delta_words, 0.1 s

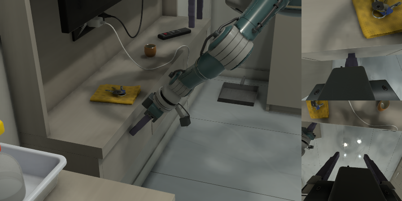R 128 413 1330, 0 100 0, 36 0 93, 80. L -69 677 1110, -60 77 23, 36 0 93, 0. Camera 762, -1 46 89, 100 3 0

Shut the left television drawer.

R right 0 L right 28 up 8 near 11 open 40
